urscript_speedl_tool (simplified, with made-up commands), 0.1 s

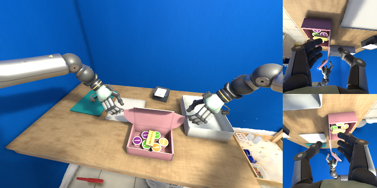R 243 408 394, -61 78 10, -15 1 -99, 41, tips 0 -30 145, 23 29 147, 0 29 146, -23 29 147. L -117 414 454, 60 79 -9, 15 0 99, 42, tips 0 31 145, 23 -28 146, 0 -29 147, -23 -28 147. Base. Camera 615, 0 59 81, 100 0 0

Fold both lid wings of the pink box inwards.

right: speedl(in_tool([0.003, -0.005, 0.004, 0.00, 0.00, 0.00]), a=5)
right: rq_move(173)
right: set_thumb([0.000, 0.013, 0.004])
right: set_index([0.000, -0.010, 0.001])
right: set_middle([0.000, 0.000, 0.000])
right: set_ring([0.000, 0.000, 0.000])
left: speedl(in_tool([-0.002, 0.001, 0.006, 0.00, 0.00, 0.00]), a=5)
left: rq_move(172)
left: set_thumb([0.000, 0.000, 0.000])
left: set_index([0.000, 0.000, 0.000])
left: set_middle([0.000, 0.010, 0.001])
left: set_ring([0.000, 0.012, 0.000])
set_base([0.000, 0.000, 0.00])
